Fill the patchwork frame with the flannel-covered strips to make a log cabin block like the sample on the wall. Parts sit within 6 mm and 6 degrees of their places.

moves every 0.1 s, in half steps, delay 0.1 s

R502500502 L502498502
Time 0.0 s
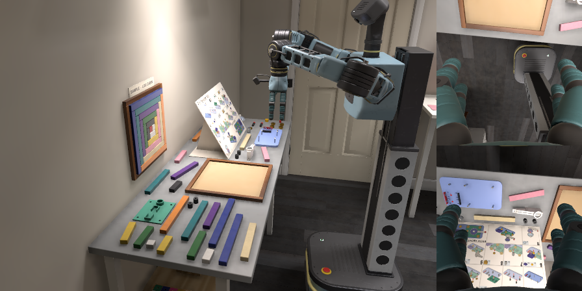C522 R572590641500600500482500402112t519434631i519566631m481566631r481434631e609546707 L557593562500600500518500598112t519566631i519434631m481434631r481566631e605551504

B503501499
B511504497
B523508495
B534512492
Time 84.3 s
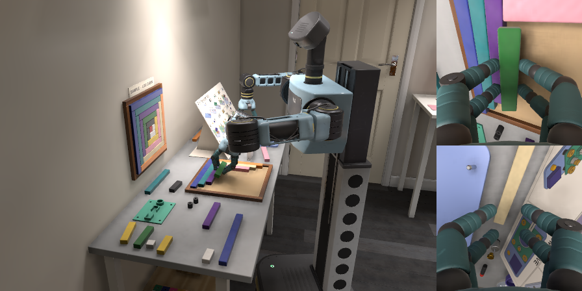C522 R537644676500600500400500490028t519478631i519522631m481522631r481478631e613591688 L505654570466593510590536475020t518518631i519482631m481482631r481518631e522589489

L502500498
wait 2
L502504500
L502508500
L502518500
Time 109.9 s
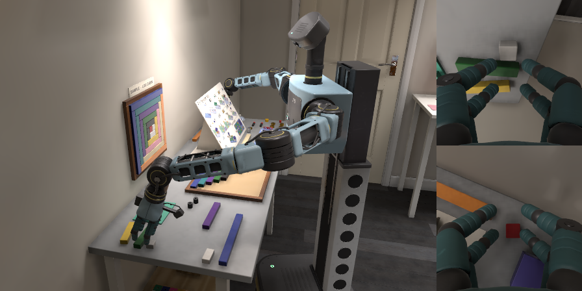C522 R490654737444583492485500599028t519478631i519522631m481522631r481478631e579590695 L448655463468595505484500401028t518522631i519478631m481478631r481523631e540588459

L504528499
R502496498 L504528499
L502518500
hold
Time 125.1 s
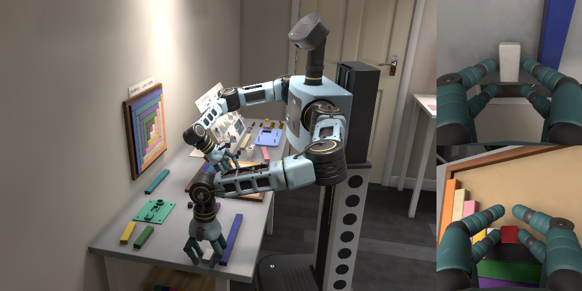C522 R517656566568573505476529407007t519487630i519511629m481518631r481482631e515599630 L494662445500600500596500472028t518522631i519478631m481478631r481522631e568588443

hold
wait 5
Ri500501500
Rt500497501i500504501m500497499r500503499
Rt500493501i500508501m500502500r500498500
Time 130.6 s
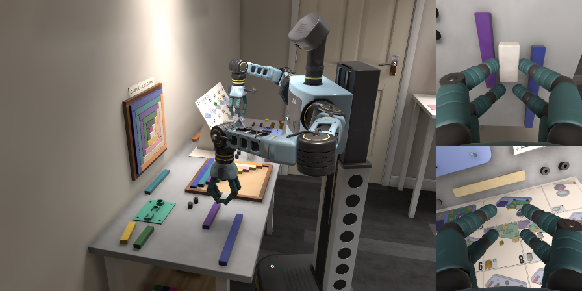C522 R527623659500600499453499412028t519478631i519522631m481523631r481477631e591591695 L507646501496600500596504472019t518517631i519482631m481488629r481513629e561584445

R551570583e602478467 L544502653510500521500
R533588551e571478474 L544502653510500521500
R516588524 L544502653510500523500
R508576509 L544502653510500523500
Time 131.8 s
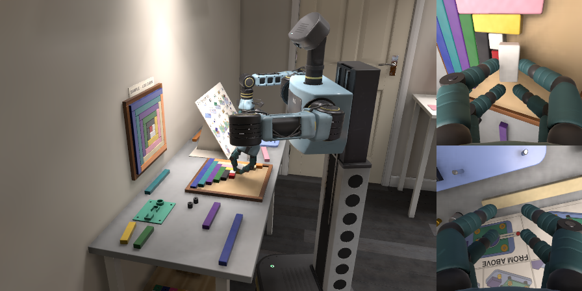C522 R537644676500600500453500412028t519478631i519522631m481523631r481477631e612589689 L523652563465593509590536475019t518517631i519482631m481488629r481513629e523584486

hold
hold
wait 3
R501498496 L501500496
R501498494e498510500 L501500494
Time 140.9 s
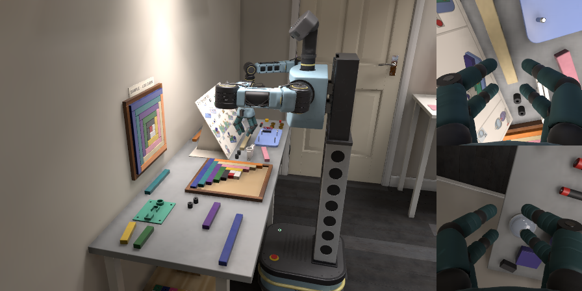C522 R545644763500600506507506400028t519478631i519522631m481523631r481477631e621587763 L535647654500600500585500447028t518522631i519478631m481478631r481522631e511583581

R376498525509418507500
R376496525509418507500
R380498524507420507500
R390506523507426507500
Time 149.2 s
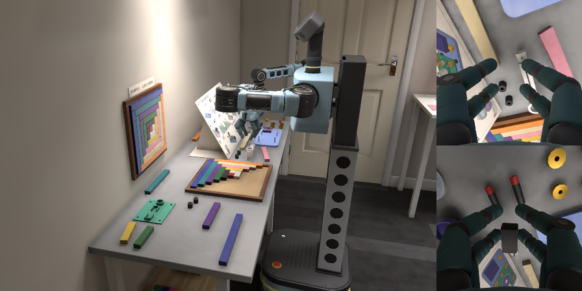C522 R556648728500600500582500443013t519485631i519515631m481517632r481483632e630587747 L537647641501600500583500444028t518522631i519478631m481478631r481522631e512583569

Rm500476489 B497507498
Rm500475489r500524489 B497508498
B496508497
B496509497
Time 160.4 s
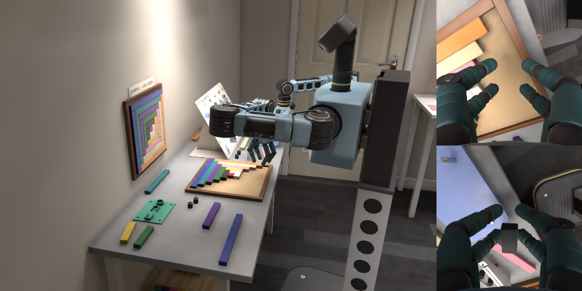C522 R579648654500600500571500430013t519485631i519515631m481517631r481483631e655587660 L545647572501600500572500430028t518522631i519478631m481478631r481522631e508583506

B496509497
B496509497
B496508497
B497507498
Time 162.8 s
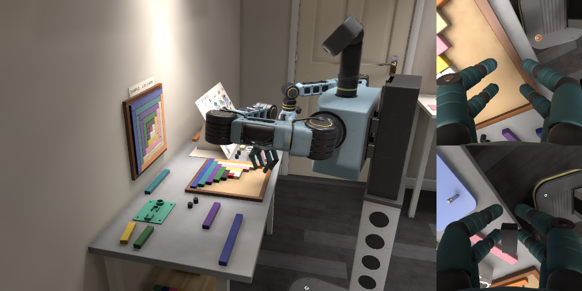C522 R583648637500600500568500427013t519485631i519515631m481517631r481483631e659587640 L546647556501600500569500428028t518522631i519478631m481478631r481522631e505583492

B498505499
B499504499
B499503499
hold
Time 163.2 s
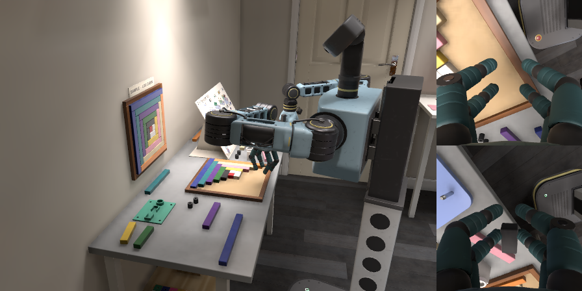C522 R583648635500600500568500427013t519485631i519515631m481517631r481483631e659587637 L545647555501600500569500427028t518522631i519478631m481478631r481522631e505583490

B499501499
B498503499
B497507498
B496510497
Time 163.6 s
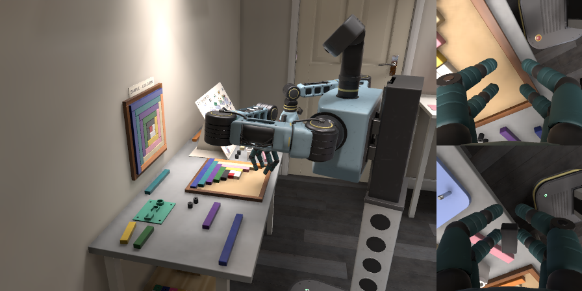C522 R583648634500600500568500426013t519485631i519515631m481517631r481483631e660587636 L546647554501600500568500427028t518522631i519478631m481478631r481522631e505583489

B495512496
B494513496
B494514495
B494514495
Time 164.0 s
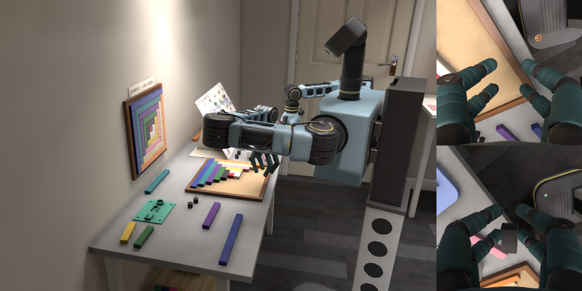C522 R584648629500600500567500426013t519485631i519515631m481517631r481483631e660587630 L545647549501600500568500426028t518522631i519478631m481478631r481522631e504583485

B493514495
B494514496
B495512496
B496510496
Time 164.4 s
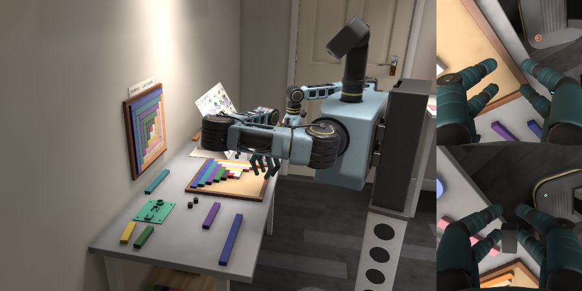C522 R585648622500600500566500425013t519485631i519515631m481517631r481483631e661587623 L545647543501600500567500425028t518522631i519478631m481478631r481522631e503583480

B496508497
B497505498
hold
hold
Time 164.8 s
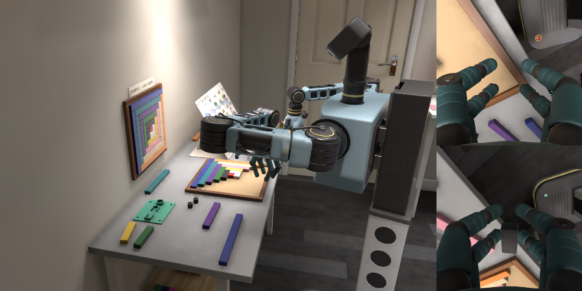C522 R586648619500600500565500424013t519485631i519515631m481517631r481483631e662587619 L545647540501600500566500425028t518522631i519478631m481478631r481522631e502583477

hold
hold
hold
R499492494 L501488496
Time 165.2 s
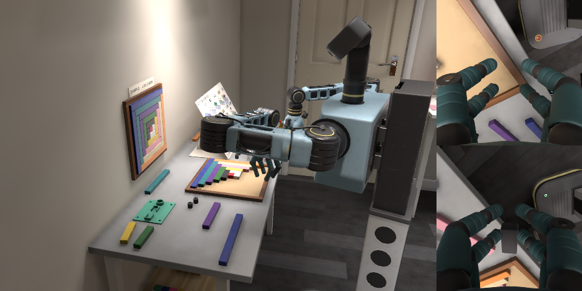C522 R586648620500600500565500424013t519485631i519515631m481517631r481483631e662587619 L545647541501600500566500425028t518522631i519478631m481478631r481522631e502583477

R494486491502502500500 L497478494
R478488475503510504500 L484480480
R457492452507520505500 L467488459
R428496425509532507500 L439494429
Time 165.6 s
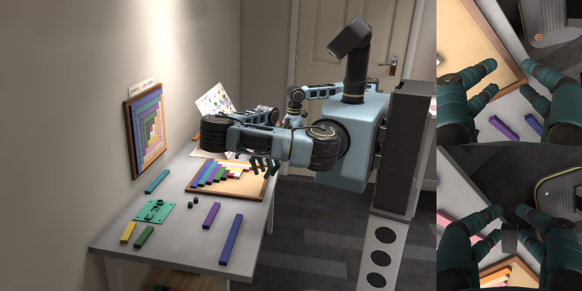C522 R583646618499600501563502422013t519485631i519515631m481517631r481483631e661587619 L544644539501600500566500425028t518522631i519478631m481478631r481522631e502582476

R408498402514542508500 L417498407
R394498390516548509500 L404500390
R391498385516550509500e327498523 L399500383e510500342
R391500385517550507500 L398500379
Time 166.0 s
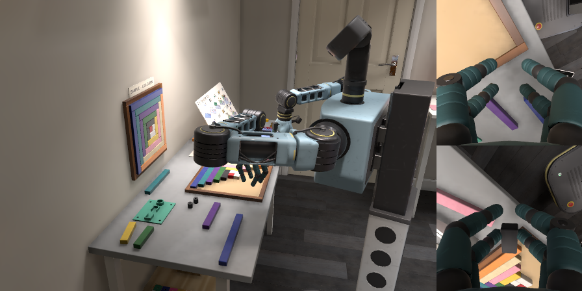C522 R567646602496599511541511410013t519485631i519515631m481517631r481483631e643588625 L530644523501600501566500425028t518522631i519478631m481478631r481522631e499583456

R393500384517550505500 L399498381498500502500
R391498385517550505500 L404500388
R391498385517550505500 L414500401
R389498385519550503500e319498403 L439500427
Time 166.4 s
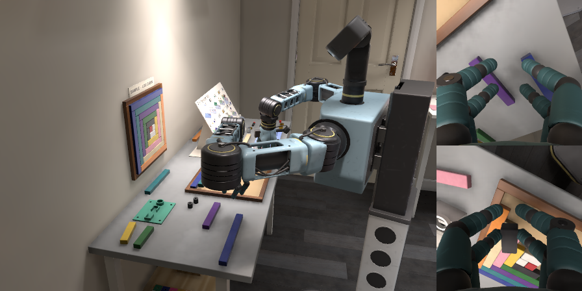C522 R548646582499597522513522403013t519485631i519515631m481517631r481483631e609588623 L512644503501600501566501425028t518522631i519478631m481478631r481522631e506584429

R392500387518550501500e336496382 L464500455
R401502397516546501500e363482375 L484500478e510500486
R416508413514540502500e397486382 Le503496495
R443524441511528502500e435498414
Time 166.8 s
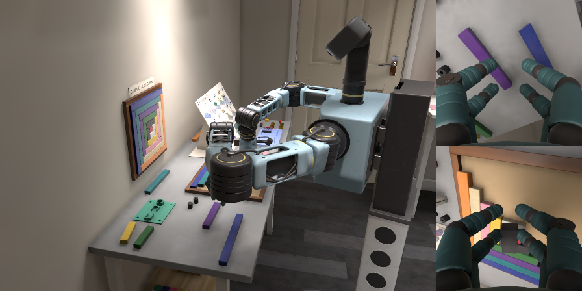C522 R530646563507594532485533407013t519485631i519515631m481517631r481483631e580587604 L505644495500600501566500425028t518522631i519478631m481478631r481522631e511585419

R468540467
R488540490500506502500
R496530501
R500516502 L502498502
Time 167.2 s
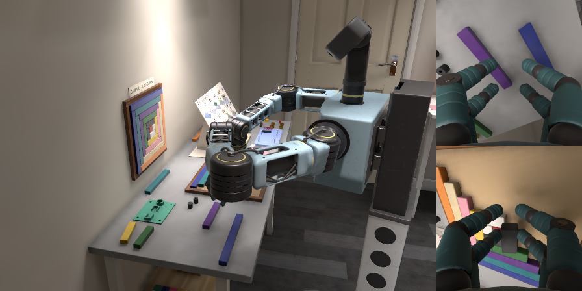C522 R524652556510593535476536410013t519485631i519515631m481517631r481483631e571588592 L505644495500600500566500425028t518522631i519478631m481478631r481522631e511584419

hold
hold
hold
hold
hold
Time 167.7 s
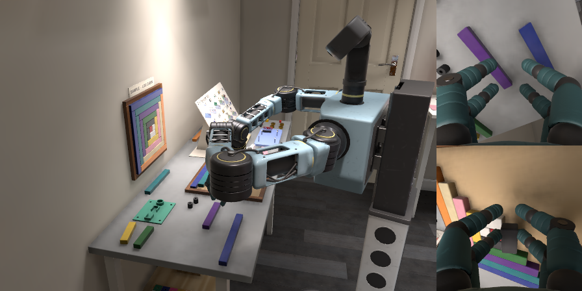C522 R524654556510593535476536410013t519485631i519515631m481517631r481483631e571589592 L505644495500600500566500425028t518522631i519478631m481478631r481522631e511584419

hold
R504498501 L504498501
R505498503 L505498503
hold
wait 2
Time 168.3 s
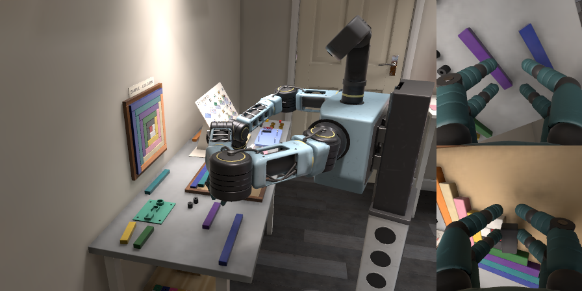C522 R524654557509593535476536410013t519485631i519515631m481517631r481483631e571589592 L506644496500600500566500425028t518522631i519478631m481478631r481522631e511584419

hold
R504500499500502500500
R504500499500504500500
R504504497500506500500
R504508497
R504518497
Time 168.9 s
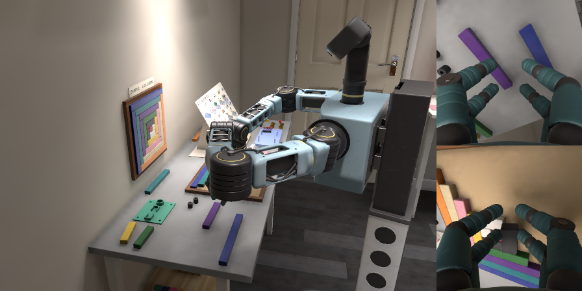C522 R524654557510593534474536410013t519485631i519515631m481517631r481483631e571589592 L506644496500600500566500425028t518522631i519478631m481478631r481522631e511584419

R502524500
R501522504
R499514506
R500506510
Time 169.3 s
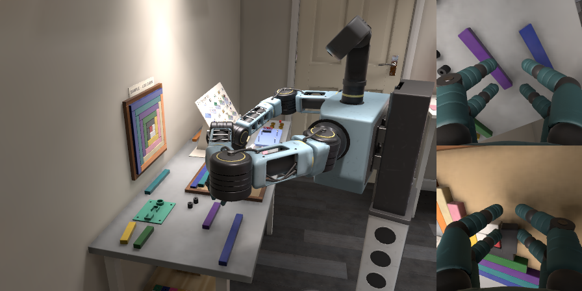C522 R524658556511593534473536411013t519485631i519515631m481517631r481483631e571591591 L506644496500600500566500425028t518522631i519478631m481478631r481522631e511584419

R500502510
R499500508
hold
hold
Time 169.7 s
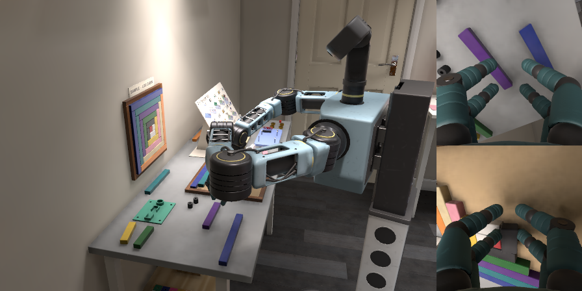C522 R523658558511593534473536411013t519485631i519515631m481517631r481483631e571592592 L506644496500600500566500425028t518522631i519478631m481478631r481522631e511584419

hold
Rt500494500i500506500m500468480r500532480 L494498499500498500500
Rt500493500i500507500m500470481r500530481 L479498495500492500500
R503500504t500494500m500472482r500528482 L443498487500482500500
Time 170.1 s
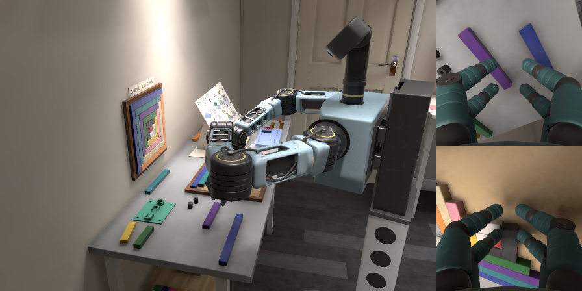C522 R523658558511593534473536411016t519484631i519516631m481517631r481483631e571592592 L505644496500600500566500425028t518522631i519478631m481478631r481522631e511584419

R505500505m500472483r500527483 L409500479500470500500
R505498507m500473484r500526485 L377500470500462500500
R505498507m500474485r500525486 L361498467500456502500
R503494506m500474486r500524487 L352498464498454502500
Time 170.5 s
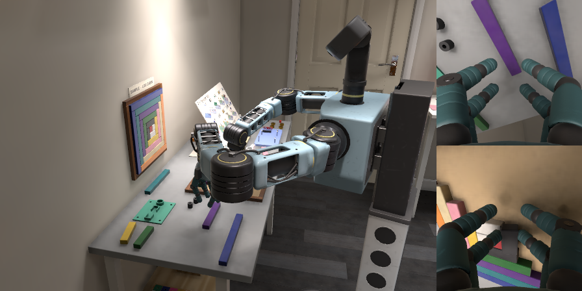C522 R524659559511593534473536411027t519478631i519522631m481517630r481484629e571592593 L492644492501600500577499436028t518522631i519478631m481478631r481522631e511585419

R502488502502502500500m500475487r500523488 L350498465498454502500
R502464502m500475487r500521489 L350498463498454502500
R505442505500504500500m500476488r500520490 L350498465499452504500e471494556
R514440524496514503500r500519491 L350498465499452504500e469492568
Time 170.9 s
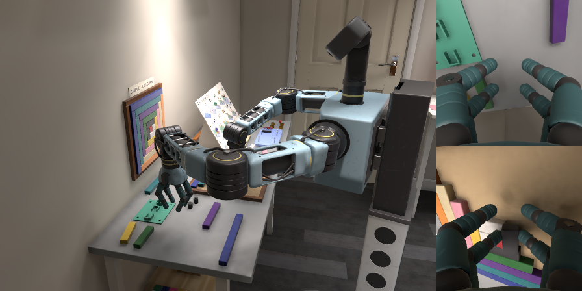C522 R524656559511593535473537411028t519478631i519522631m481518630r481484629e571591593 L465644486502600500591498459028t518522631i519478631m481478631r481522631e509585423

R527454550492528503500m500478489r500519491 L354500466499454504500
R543474586487546506500m500478490r500518492e560490579 L375512470499462504500
R558488616483562507500m500479491r500517493e585496597 L403532478499470504500
R567496635484572511500m500480491r500516493 L441552488499482504500
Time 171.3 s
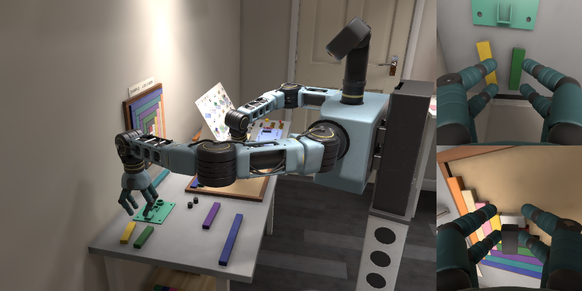C522 R527648566513595529460532414028t519478631i519522631m481517629r481484629e577587601 L440645480502600500599498485028t518522631i519478631m481478631r481522631e503585437

R573498642484576513500m500481492r500515494 L472562493499490504500
R575498643484578515500r500515495 L493552497
R577498643487578516500m500482493r500514495 L500532498
R575500642489578518500m500483494r500513496 L502512500501500504500
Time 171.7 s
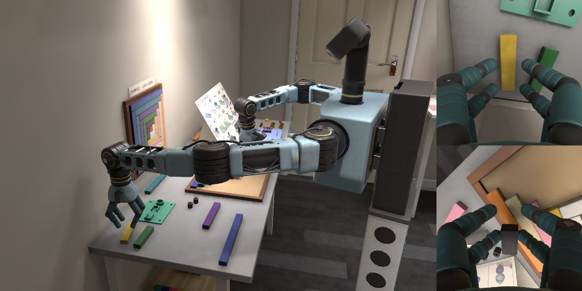C522 R538647590515598512424519438028t519478631i519522631m481517629r481483629e598588619 L432654478501600500600499494028t518522631i519478631m481478631r481522631e501589445

R574500640493576519500m500485494r500513496e634500534
R569502632495572519500m500486495r500512496e621496520
R562506617497562517500m500487495r500512496
R547524583500546512500m500488496r500511497
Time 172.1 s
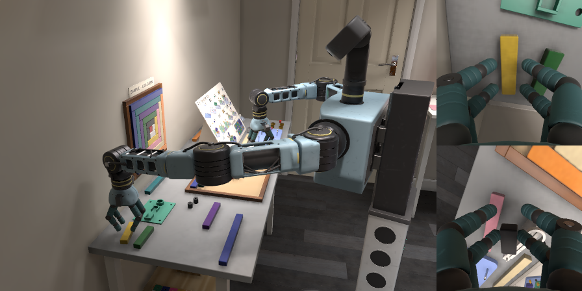C522 R551647614506600501403506478028t519478631i519522631m481516630r481482630e623589626 L432656478500600500600500494028t518522631i519478631m481478631r481522631e501590444

R529542550501528506500m500489496r500510497 L502500500
R514544522m500490497
R505536507m500491497r500509497
R502520500m500492498r500508497
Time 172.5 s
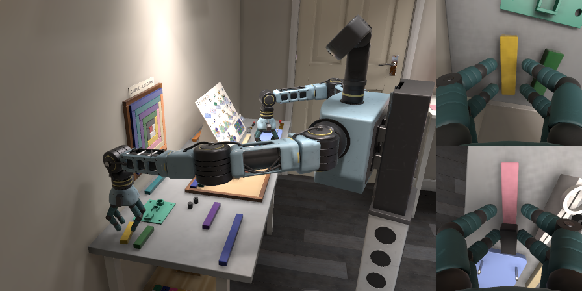C522 R556653626501600499400501499028t519478631i519522631m481517630r481481630e632590626 L432656478500600500600500494028t518522631i519478631m481478631r481522631e501590445

R502508498500500502500m500493498
Rm500494498r500507498
Rm500495498r500506498
Rm500496499r500505499
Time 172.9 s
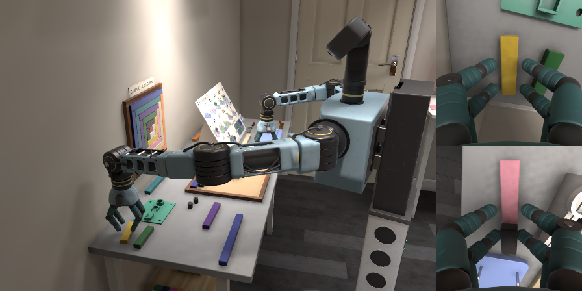C522 R556656626500600500400500500028t519478631i519522631m481517630r481482630e633591626 L432656478500600500600500494028t518522631i519478631m481478631r481522631e501590444

Rm500496499r500504499
Rm500497499
Rm500498499r500503499
R500498498r500502499
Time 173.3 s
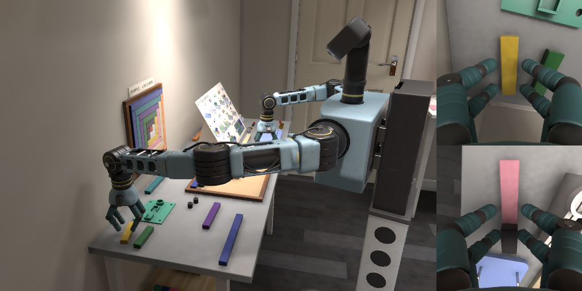C522 R556656626500600500400500500028t519478631i519522631m481518630r481482630e633591626 L432656478500600500600500494028t518522631i519478631m481478631r481522631e501590444

Rm500499499r500501499
Rm500499500 L502498498
Rm500501500r500501500
Rr500499500
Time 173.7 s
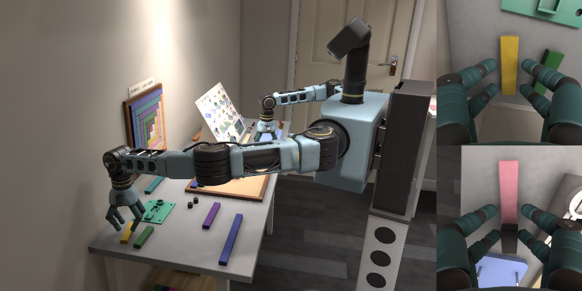C522 R556656626500600500400500500028t519478631i519522631m481519630r481481630e632591626 L432656478500600500600500494028t518522631i519478631m481478631r481522631e501590444

Rm500501500
Rm500501500r500498501
Rm500502501r500498501
Rr500498501
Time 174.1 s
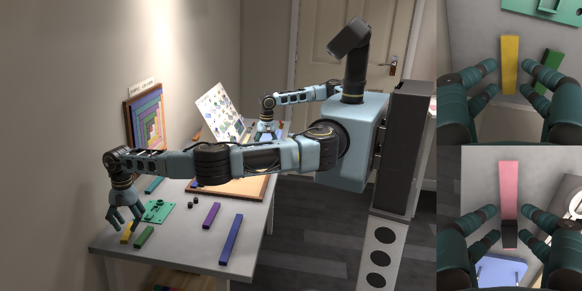C522 R556656626500600500400500500028t519478631i519522631m481520630r481480630e632591626 L432656478500600500600500494028t518522631i519478631m481478631r481522631e501590444

hold
Rm500501500r500499500
L504508499
L504518497
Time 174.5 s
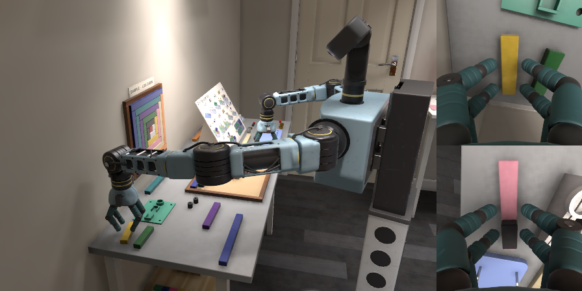C522 R556656626500600500400500500028t519478631i519522631m481522631r481478631e632591626 L432656478500600500600500494028t518522631i519478631m481478631r481522631e501590445

L502526498
R502500500 L502530498
L502522500
hold
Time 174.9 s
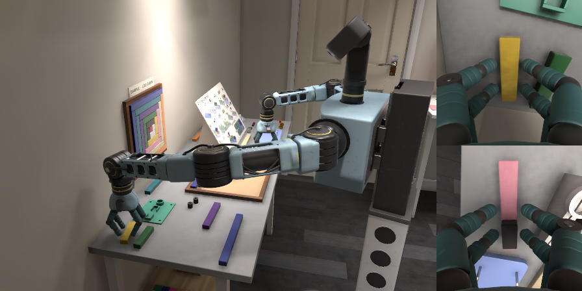C522 R556656626500600500400500500028t519478631i519522631m481522631r481478631e632591626 L432661477500600500600500494028t518522631i519478631m481478631r481522631e501592445

hold
hold
Lt500497500i500504500m500503500r500497500
Lt500495500i500505500m500505500r500495500
Lt500495500i500505500
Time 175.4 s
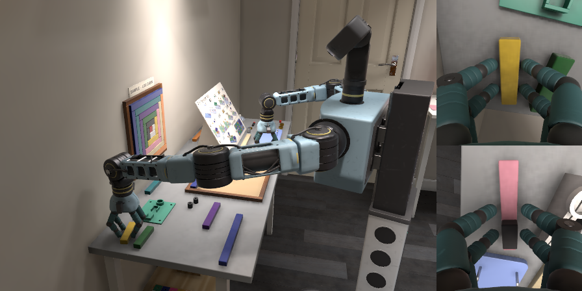C522 R556656626500600500400500500028t519478631i519522631m481522631r481478631e632591626 L432662478500600500600500494025t518521631i519479631m481479631r481521631e501592446

Lt500495500i500505500m500505500r500496500
Lt500498499i500504499m500503499r500497499
Lt500496498i500507497m500506497r500494497
Lr500494498
L504490499m500506498
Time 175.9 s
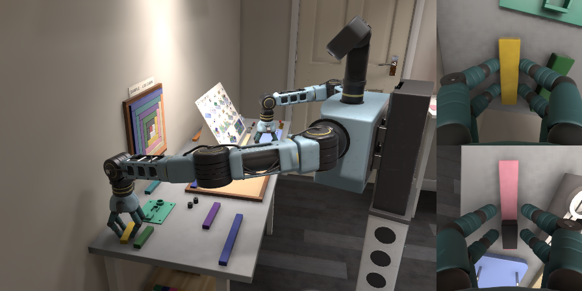C522 R556656626500600500400500500028t519478631i519522631m481522631r481478631e632591626 L432662477500600500600500494020t518518631i519482631m481482631r481518631e501592446

L504476499t500497499i500506498
L504446501
L507420505
L526418520500502502500
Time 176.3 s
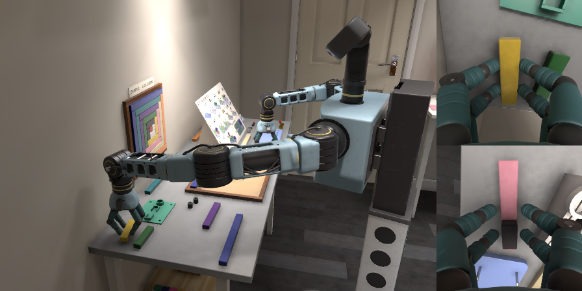C522 R556656626500600500400500500028t519478631i519522631m481522631r481478631e632591626 L432658478500600500600500494020t518518631i519482631m481482630r481518631e501591444

L549438540501502504500
L578464566501504508500e511478460
L602484586502506510500e508484466
L616494598502508510500e508486476
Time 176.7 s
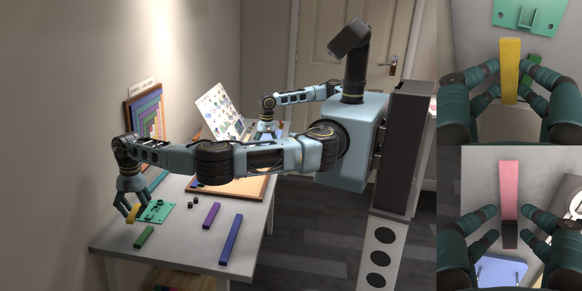C522 R556656626500600500400500500028t519478631i519522631m481522631r481478631e632591626 L438647484497600500600503493020t518518631i519482631m481482631r481518631e502586438

L621498603502508510500
L623500605502506510500
L623500605502506512500
L623502605504508511500
